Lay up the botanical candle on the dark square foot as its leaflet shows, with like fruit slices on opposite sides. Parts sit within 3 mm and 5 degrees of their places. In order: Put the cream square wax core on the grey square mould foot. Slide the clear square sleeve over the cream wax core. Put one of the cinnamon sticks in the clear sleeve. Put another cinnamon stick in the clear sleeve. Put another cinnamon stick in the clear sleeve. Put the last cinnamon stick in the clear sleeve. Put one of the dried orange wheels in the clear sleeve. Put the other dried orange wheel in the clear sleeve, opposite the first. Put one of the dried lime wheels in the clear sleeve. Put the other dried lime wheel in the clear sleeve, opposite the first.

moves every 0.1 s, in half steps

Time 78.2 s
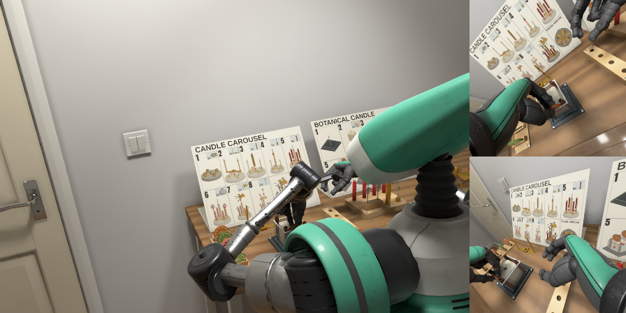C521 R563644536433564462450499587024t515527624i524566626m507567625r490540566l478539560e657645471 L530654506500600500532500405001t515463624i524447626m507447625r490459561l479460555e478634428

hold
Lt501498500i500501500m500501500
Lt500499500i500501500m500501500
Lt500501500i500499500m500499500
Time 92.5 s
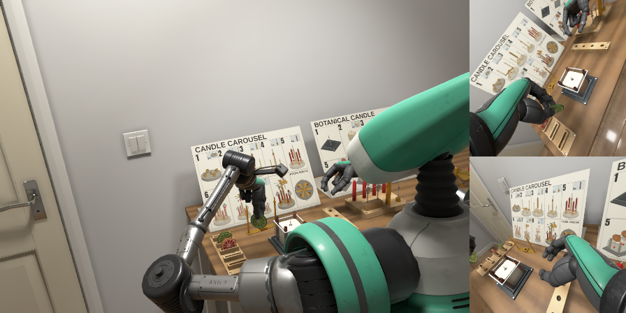C521 R563644536433564462450499587024t515527624i524566626m507567625r490540566l478539560e657644471 L504638498499600500474500404001t515462625i524447626m507445626r490459561l478460555e460625408

L546486525500540500500
L544486525502542499500
L544486525501540497500
L546488525499540498500
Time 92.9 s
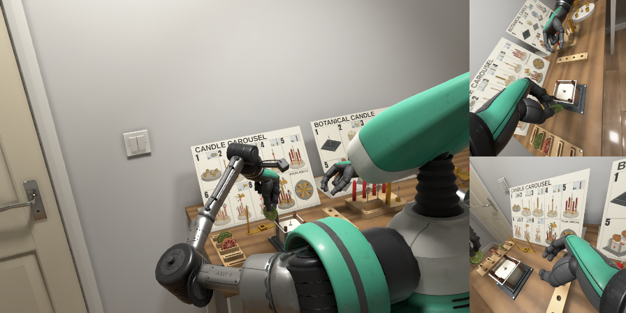C521 R563644536433564462450499587024t515527624i524566626m507567625r490540566l478539560e657644471 L513636503500600500447500415001t515462625i524447626m507445626r490459561l478460555e465625417

L546486525500540500500
L546490525500542500500
L544492525502540499500
L544496523500540500500
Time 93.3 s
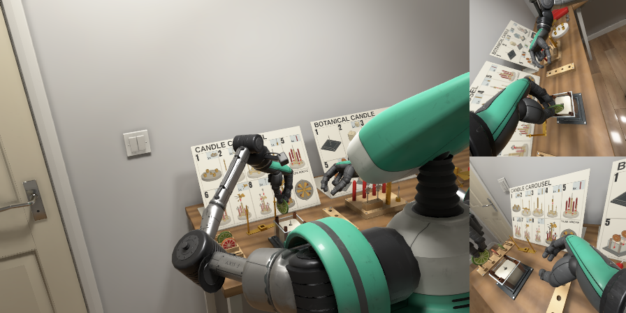C521 R563644536433564462450499587024t515527624i524566626m507567625r490540566l478539560e657644471 L523634508500600500426500433001t515462625i524447626m507445626r490459561l478460555e472623427

L546500523502540499500
L546506525500540500500
L544520523500538500500
L539534521500536500500
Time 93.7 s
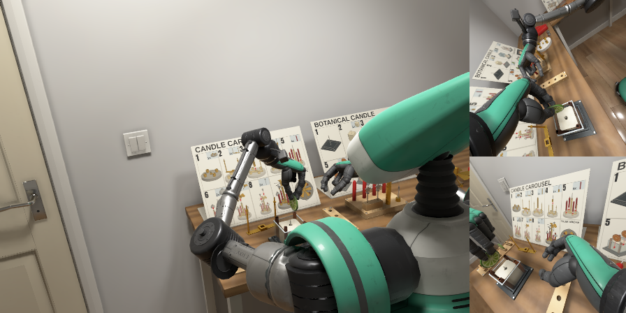C521 R563644536433564462450499587024t515527624i524566626m507567625r490540566l478539560e657644471 L531635513500600500410500456001t515462625i524447626m507445626r490459561l478460555e481622436

L528544516500526500500
L516544509502514499500
L508532504502506499500t502494498
L502518499
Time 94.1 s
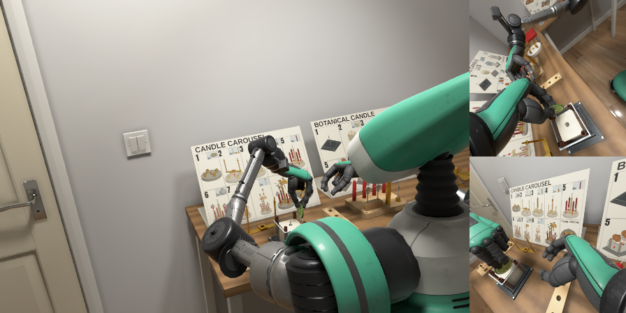C521 R563644536433564462450499587024t515527624i524566626m507567625r490540566l478539560e657644471 L536643516500600500405500468001t515462625i524447626m507445626r490459561l478460555e486624438

hold
hold
hold
L499500498500494500500
L497502499499488498500
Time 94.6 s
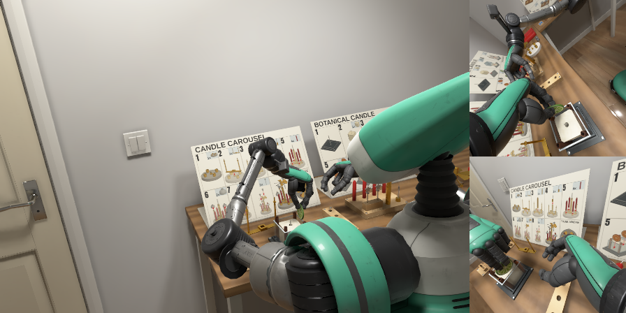C521 R563644536433564462450499587024t515527624i524566626m507567625r490540566l478539560e657644471 L536644516500600500406500467001t515462625i524447626m507445626r490459561l478460555e486625438

L497504499501484497500
L498502501501486497500
hold
L500500500
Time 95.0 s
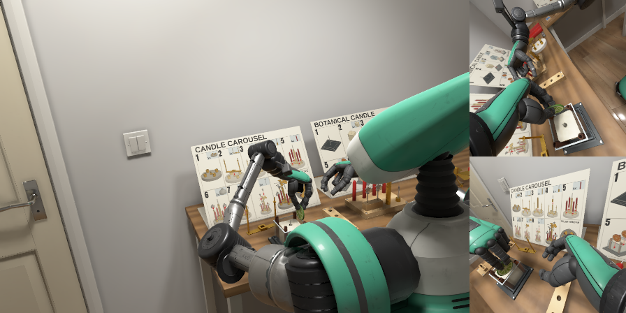C521 R563644536433564462450499587024t515527624i524566626m507567625r490540566l478539560e657644471 L535645516501600501409502459001t515462625i524447626m507445626r490459561l478460555e484626436

hold
hold
hold
L499500498500498500500
hold
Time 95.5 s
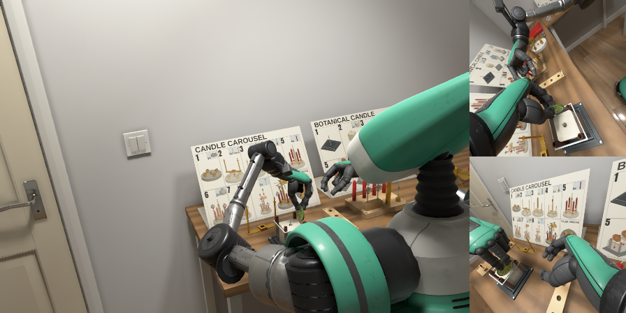C521 R563644536433564462450499587024t515527624i524566626m507567625r490540566l478539560e657644471 L535645516501600501409501458001t515462625i524447626m507445626r490459561l478460555e484626436

L500504500
L500506500
L500508500
L502508499
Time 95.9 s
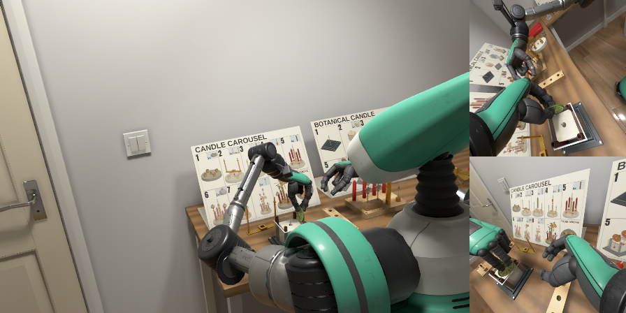C521 R563644536433564462450499587024t515527624i524566626m507567625r490540566l478539560e657644471 L535646516501600501409501458001t515462625i524447626m507445626r490459561l478460555e484627436

L502508499
L502508499
L500512500e494500496
L497518499
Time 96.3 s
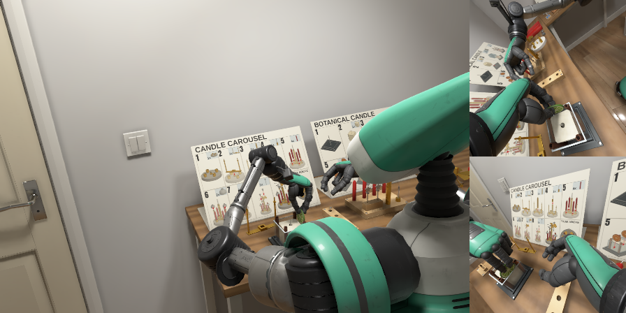C521 R563644536433564462450499587024t515527624i524566626m507567625r490540566l478539560e657644471 L535649516501600501409501458001t515462625i524447626m507445626r490459561l478460555e483628435

L496522499
L497522499
L500520500
L502516499
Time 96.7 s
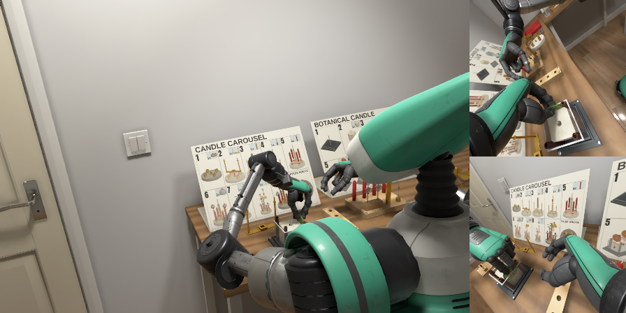C521 R563644536433564462450499587024t515527624i524566626m507567625r490540566l478539560e657644471 L535653516501600501409501458001t515462625i524447626m507445626r490459561l478460555e483629434

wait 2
L499500498
hold
L500500500
Lt501497499i499502499m500501499
Lt500499500i500501500m500501500
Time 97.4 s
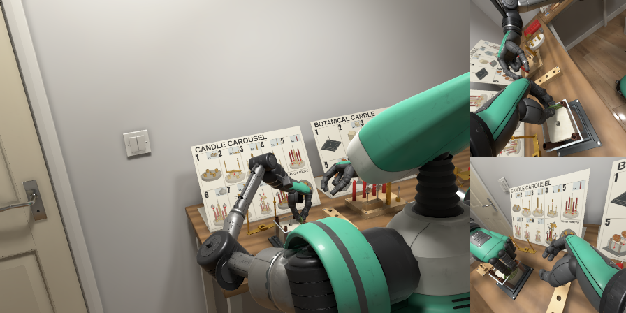C521 R563644536433564462450499587024t515527624i524566626m507567625r490540566l478539560e657644471 L535654516501600501409501458001t515462625i524447626m507445626r490459561l478460555e483630434

Lt500501500i500499500m500499500
Lt500502500i500498500m500498500
Lt500502500i500497500m500497500
Lt500503500i500497500m500497500
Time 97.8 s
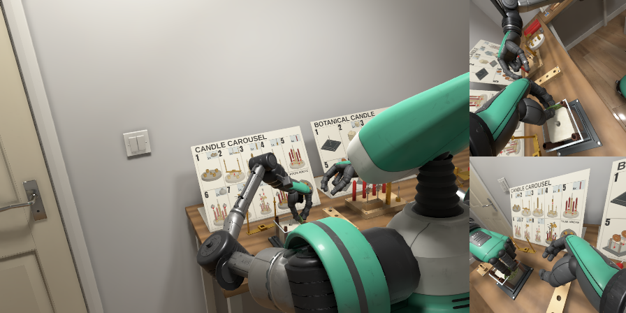C521 R563644536433564462450499587024t515527624i524566626m507567625r490540566l478539560e657644471 L535654516501600501409501458005t515464625i524445626m507443626r490459561l478460555e483630434

Lt500506500i500492500m500494500r500500502l500500501
Lt500504500l500500502
Lr500500503
Ll500500502
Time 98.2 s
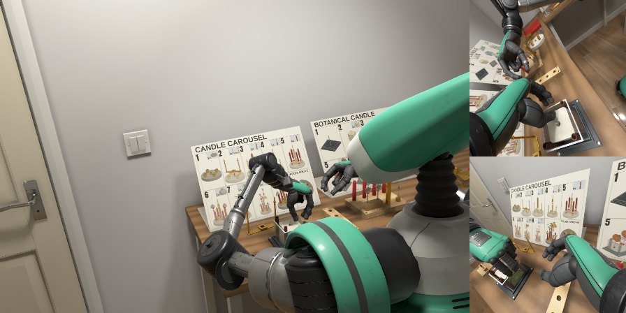C521 R563644536433564462450499587024t515527624i524566626m507567625r490540566l478539560e657644471 L535654516501600501409501458016t515469625i524438626m507438626r490459563l478460557e483630434

Lr500500502
Lr500500502
L499488498l501500501
L499468498r500501501
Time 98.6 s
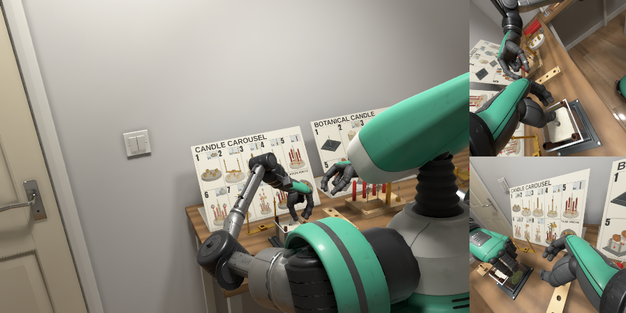C521 R563644536433564462450499587024t515527624i524566626m507567625r490540566l478539560e657645471 L535653516501600501409501458017t515469625i524437626m507437626r490459565l478460558e483630434

L492450501500494500500l500501501
L477446501500484500500l500501501
L460458501500472500500
L449478500500466500500
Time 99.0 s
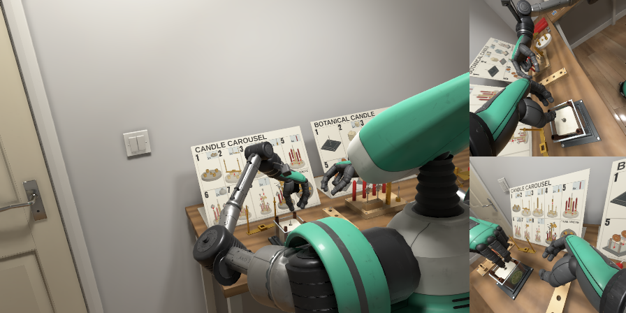C521 R563644536433564462450499587024t515527624i524566626m507567625r490540566l478539560e657644471 L531644516501600501414501449017t515469625i524437626m507437626r490460566l478461560e480626434

L445494499500462500500
L445500499500460500500
L445500499500460500500
L445500499500462500500
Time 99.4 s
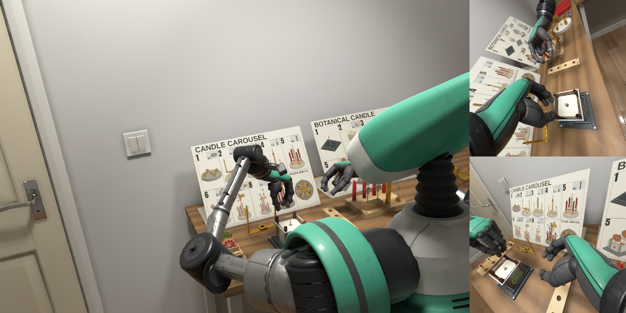C521 R563644536433564462450499587024t515527624i524566626m507567625r490540566l478539560e657645471 L520643516501600501430502428017t515469625i524437626m507437626r490460566l479461560e474627428

L445500499500462500500
L446500501500462500500
L446500501500462500500e475492475
L446500501500462500500
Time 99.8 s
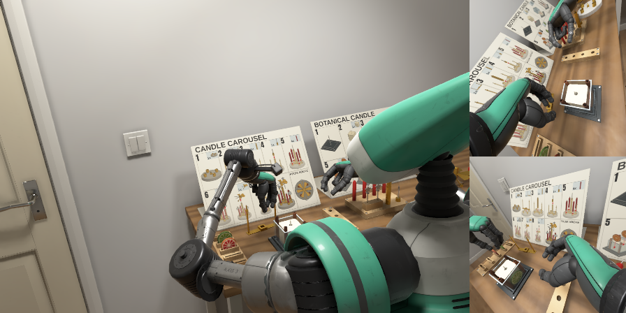C521 R563644536433564462450499587024t515527624i524566626m507567625r490540566l478539560e657645471 L509643516501600502451502413017t515469625i524437626m507437626r490460566l479461560e469627422

L445500499500460500500
L445500499500460500500
L445502499500460500500
L448504501498462501500
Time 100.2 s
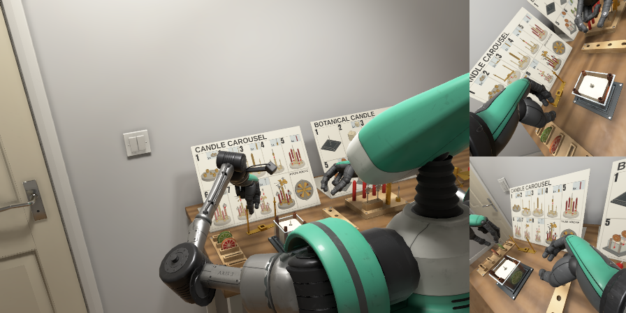C521 R563644536433564462450499587024t515527624i524566626m507567625r490540566l478539560e657645471 L498643516501600502477502403017t515469625i524437626m507437626r490460566l479461560e466626418

L448506501498462501500
L446508501500462500500
L445510499501462502500
L445516499501462502500
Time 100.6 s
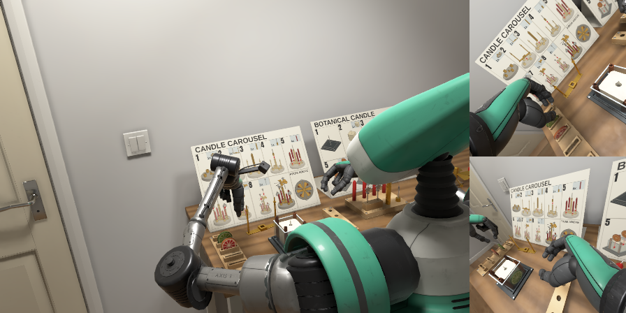C521 R563644536433564462450499587024t515527624i524566626m507567625r490540566l478539560e657645471 L487645516501600502503502400017t515469625i524437626m507437626r490460566l479461560e464626415

L447528499498462501500
L449548500500464500500
L460560501500470500500
L475564500500482500500
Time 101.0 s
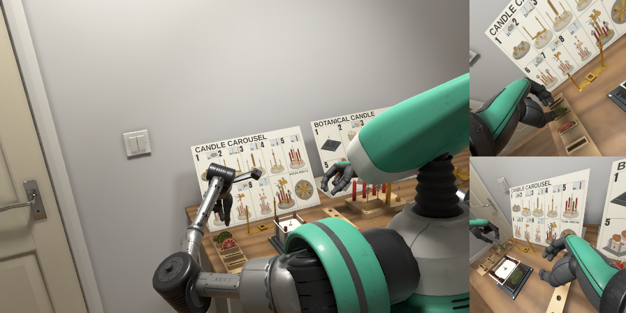C521 R563644536433564462450499587024t515527624i524566626m507567625r490540566l478539560e657645471 L477653516501600501528501404017t515469625i524437626m507437626r490460566l479461560e463628412

L489554499501492502500
L496544499
L500528500
L500514500
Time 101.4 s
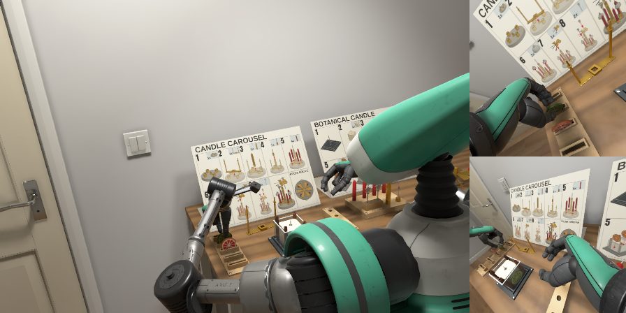C521 R563644536433564462450499587024t515527624i524566626m507567625r490540566l478539560e657645471 L476663516500600502531502405017t515469625i524437626m507437626r490460566l479461560e464631411

hold
hold
hold
Lt500493500i500507500m500506500
hold
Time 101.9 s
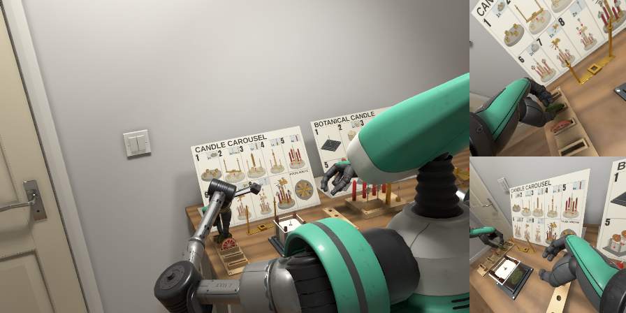C521 R563644536433564462450499587024t515527624i524566626m507567625r490540566l478539560e657645471 L476663516500600502531502405011t515466625i524440626m507440626r490460566l479461560e464632411

Lt500493499i500508499m500506499
Lt500494499i499508499m500506499
L500486500t500495500m500506500
L500466500t499500500i499501500e496482506
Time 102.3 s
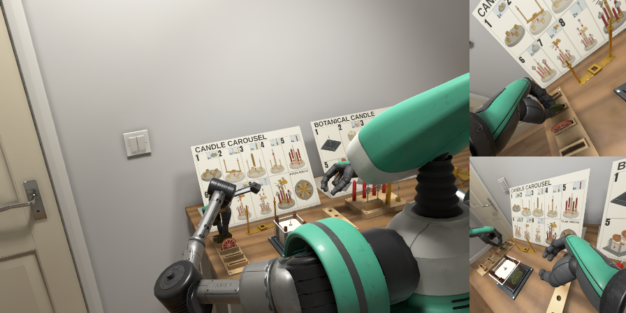C521 R563644536433564462450499587024t515527624i524566626m507567625r490540566l478539560e657645471 L476662516500600502531502405001t515462625i524447626m507446626r490460566l479461560e464631411

L502440499t500495498i499502499m499500499l500500499
L506418498500504500500t501494497m499500498r500499498l500500498
L516412497500514500500t501491498i500505499m499502499r500500497l501500497
L526426496500528500500m500504499r500500497
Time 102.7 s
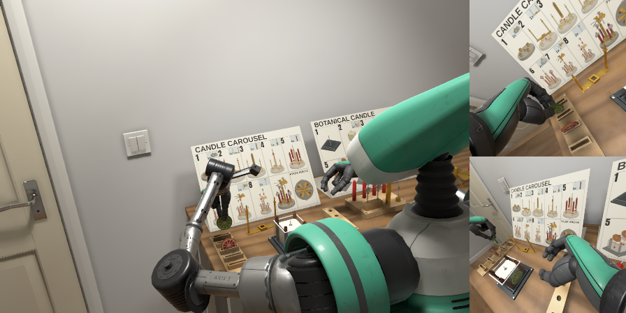C521 R563644536433564462450499587024t515527624i524566626m507567625r490540566l478539560e657645471 L478647516500600502525502403000t515461625i524447626m506445626r490460563l479461557e463626413

L536452494498536501500t501493499r500500497l501499498
L539472495498540501500
L540482495499540498500
L540484495499540498500
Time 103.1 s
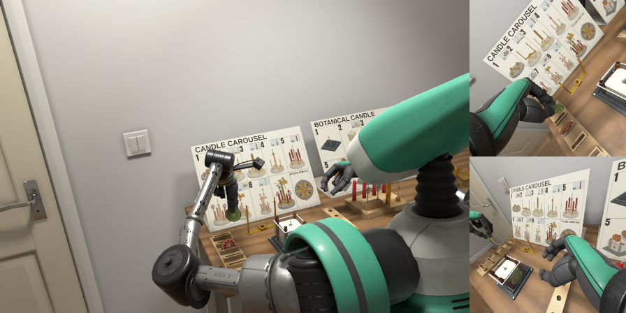C521 R563644536433564462450499587024t515527624i524566626m507567625r490540566l478539560e657645471 L485641515500600501498501400000t515462625i525447626m507445626r490460561l479460556e463624415

L540486495500540500500
L540486495500542500500
L540486493500542500500
L540484493499540498500
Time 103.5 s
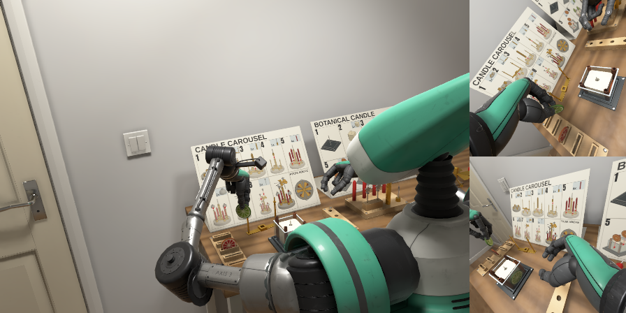C521 R563644536433564462450499587024t515527624i524566626m507567625r490540566l478539560e657645471 L493638514500600501470501405000t515462625i525447626m507445626r490460561l479460556e464624417

L540484495499540498500e509494514
L540486495500540500500e510492518
L539486495500540500500e513494519
L540488495500540500500e516498522
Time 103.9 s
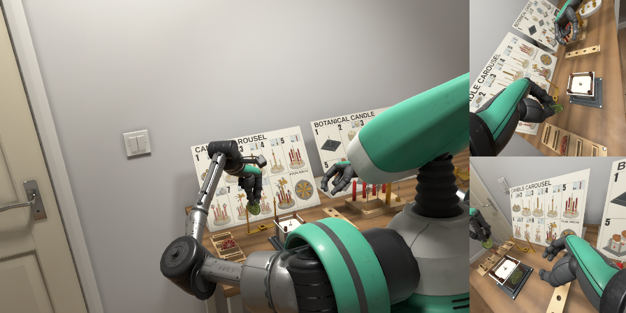C521 R563644536433564462450499587024t515527624i524566626m507567625r490540566l478539560e657645471 L501635513500600501445501417000t515462625i525447626m507445626r490460561l479460556e467623420

L540488495500542500500e516496522
L540490495500542500500
L538492494500540500500
L540494493499540498500
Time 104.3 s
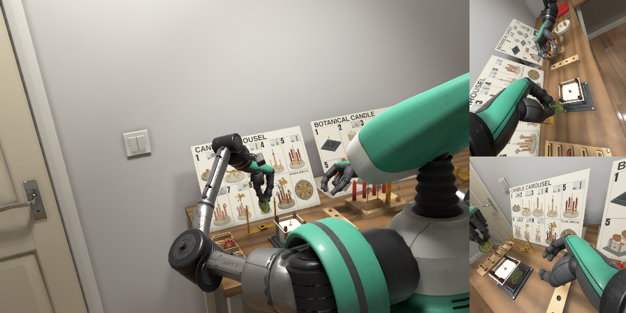C521 R563644536433564462450499587024t515527624i524566626m507567625r490540566l478539560e657645471 L509634512500600501424501435000t515462625i525447626m507445626r490460561l479460556e470622425

L540500495500540500500
L540508495500540500500
L539520495500538500500
L534534495499534498500
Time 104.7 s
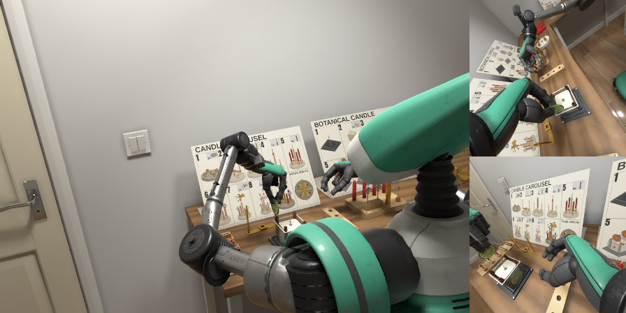C521 R563644536433564462450499587024t515527624i524566626m507567625r490540566l478539560e657645471 L517636511501600501409501458000t515462625i525447626m507445626r490460561l479460556e475622430

L526544496500526500500
L516546497500516500500
L508534497
L502516499
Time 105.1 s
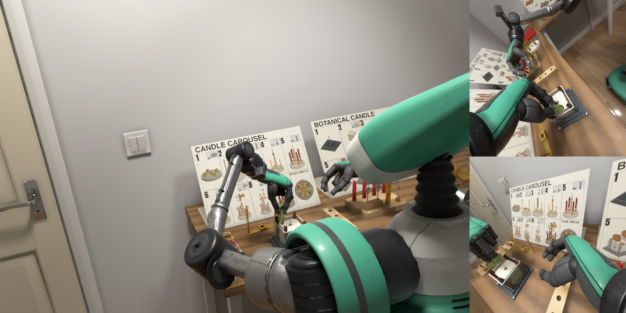C521 R563644536433564462450499587024t515527624i524566626m507567625r490540566l478539560e657645471 L520644510501600501405501468000t515462625i525447626m507445626r490460561l479460556e477626431

L499504498500500500500
hold
hold
L500498500499494498500
L500500500501488497500
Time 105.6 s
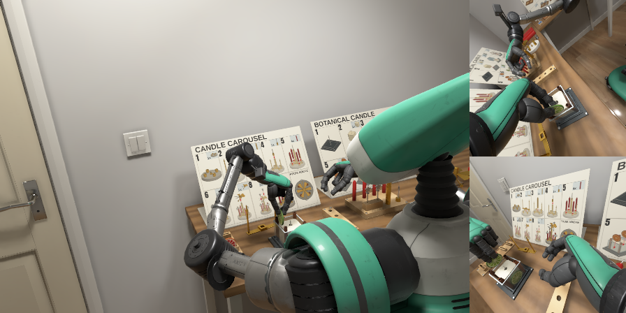C521 R563644536433564462450499587024t515527624i524566626m507567625r490540566l478539560e657645471 L520644510501600501406501467000t515462625i525447626m507445626r490460561l479460556e477626431

L499500498501486497500
L499502498501486497500
L499504498
L500506500
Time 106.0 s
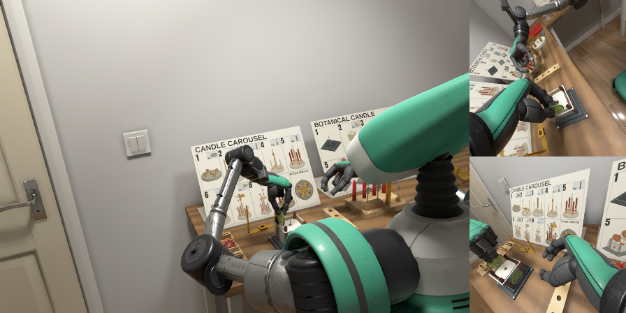C521 R563644536433564462450499587024t515527624i524566626m507567625r490540566l478539560e657645471 L520645510503600501409503459000t515462625i525447626m507445626r490460561l479460556e475628428

L497506499
L497508499
L497508499
L499510498
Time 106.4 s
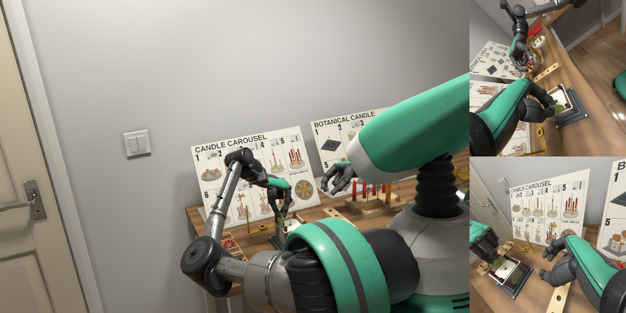C521 R563644536433564462450499587024t515527624i524566626m507567625r490540566l478539560e657645471 L520646510503600502409503459000t515462625i525447626m507445626r490460561l479460556e475629428

L499514498
L502520499
L500522500
L500524500
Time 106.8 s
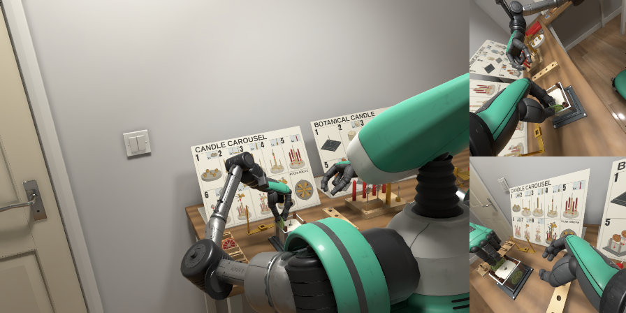C521 R563644536433564462450499587024t515527624i524566626m507567625r490540566l478539560e657645471 L520650510503600501409503459000t515462625i525447626m507445626r490460561l479460556e475630427

L500520500
L500518500
hold
hold
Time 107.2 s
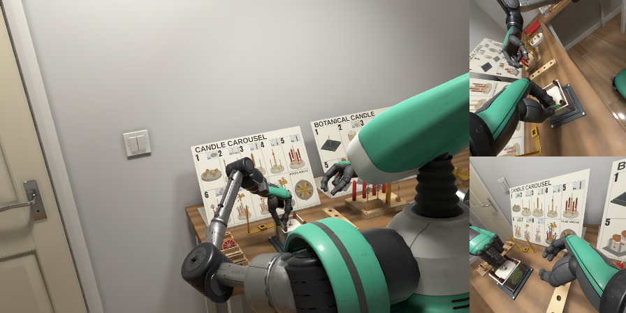C521 R563644536433564462450499587024t515527624i524566626m507567625r490540566l478539560e657645471 L520654510503600501409503459000t515462625i525447626m507445626r490460561l479460556e475632426

Lt502493498m500505498r499499499l500500499
hold
hold
Lt501496499i499502499m499502499
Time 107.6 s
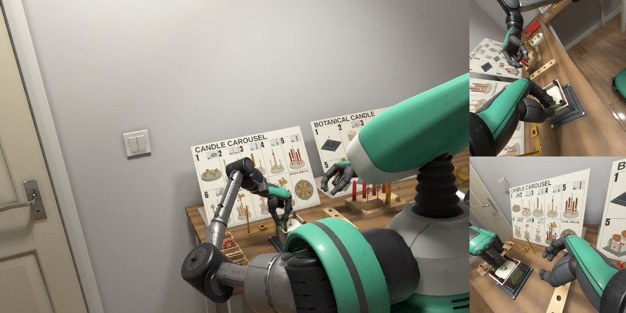C521 R563644536433564462450499587024t515527624i524566626m507567625r490540566l478539560e657645471 L520654510503600501409503459000t516462625i525447626m507446626r490459561l479460555e475632426

Lt499500500i500501500m500499500r501500501l500500501
Lt500501500i500499500m500498500
Lt500502500i500498500m500498500
Lt500502500i500497500m500498500
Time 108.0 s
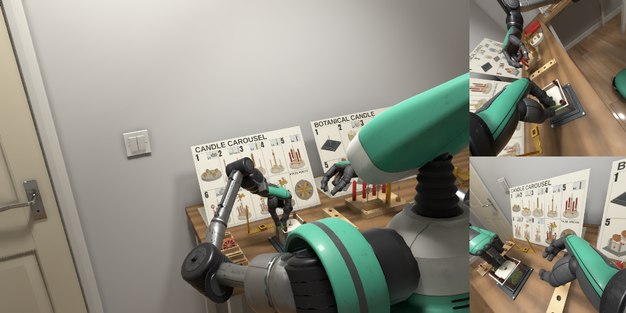C521 R563644536433564462450499587024t515527624i524566626m507567625r490540566l478539560e657645471 L520654510503600501409503459003t515464626i524448626m507444626r491459561l478460556e475632426

Lt500502500i501492501m500497500
Lt500507499i501486500m500492500r499501501l500500501
Lt500505499i500488499m500494500r499500502l500501502
Lt500503499i499494498m500497499r500501503l501501503
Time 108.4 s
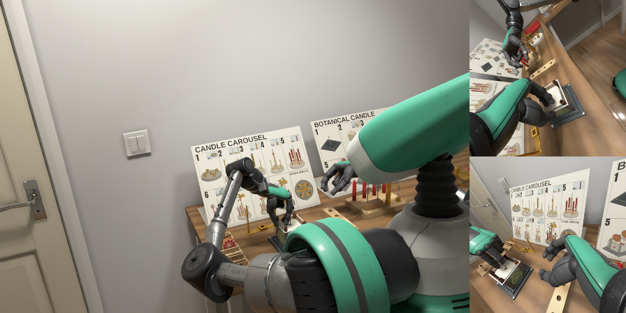C521 R563644536433564462450499587024t515527624i524566626m507567625r490540566l478539560e657645471 L520654510503600501409503459016t515469625i524438627m507438626r490460562l478460557e475632426

Li499499499r500500502
Lt500499500i500501500r500500502l500500502
Ll500500501
Lr500500501
Lr500500501
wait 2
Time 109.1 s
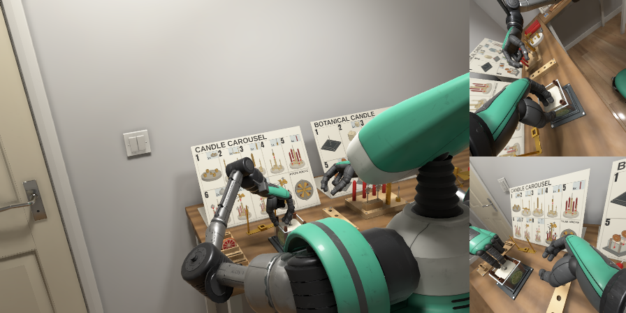C521 R563644536433564462450499587024t515527624i524566626m507567625r490540566l478539560e657645471 L520654510503600501409503459016t515469625i524438626m507438625r490460566l479461559e475632427

R507482489500508500500t500494500i500506500m500506500 L499478498t500505500i500495500m499495501e495484504
R516464480500514500500t500488500i500512500m500511500 L497454497500498500500t500511500i500490500m499489501
R526444470500520500500t500484500i500516500m500516500 L479434494498490494500t500515500i500485500m500485500
R528436465500522500500t500482500i500517500m500517500 L460434488494480487500t500517500i500483500m500483500
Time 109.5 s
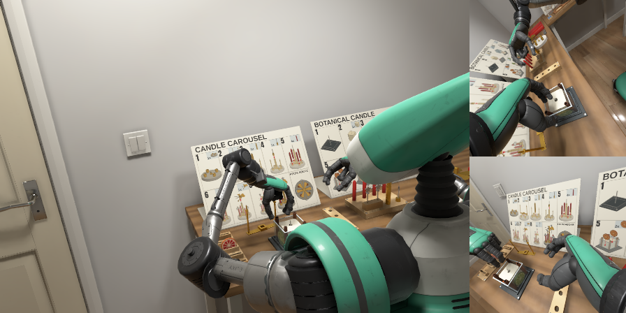C521 R567636533429564469460499592051t515514624i524580626m507580625r490540566l478539560e662643469 L517645509505600501411505455041t515481625i524425626m506425626r490460566l479461560e474628427

R526442470500520500500t500482500i500517500m500517500 L438446485492472482500t500518500i500482500m500483500
R518458477499514498500t500482500i500518500m500517500 L429460484489470480500t500518500i500482500m500482500
R509478489t500486500m500513500 L425470483489468480500t500518499i500482499m500482499
R503492495500502500500i500507500 L425472483489466479500t500513499i500490500m500487499
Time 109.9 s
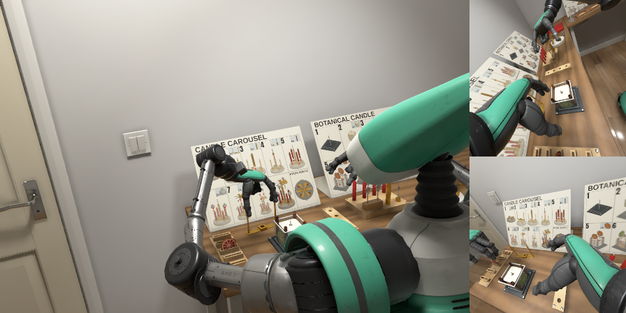C521 R570629529427564476468500595093t515493624i524601626m507600625r490540566l478539560e668640467 L504636506519598497424512436086t515503625i524402625m506402625r490460566l479461560e468627421

L427472482490466478500i500494500
R500498500 L427472482491468480500t500503500
R500498500 L430472481492470482500
L437476483490472482500e478490465
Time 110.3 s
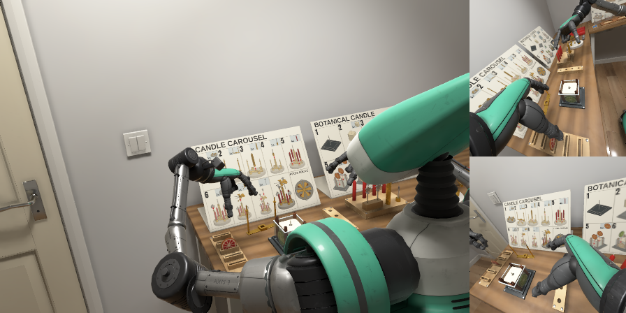C521 R570629529427564476468499595094t515492624i524600626m507601625r490540566l478539560e668640467 L490631502533594497442518421095t515508624i524398626m506398625r490460566l479461560e463627413

L451480487493478485500
L468486492494484489500
L484492495
hold
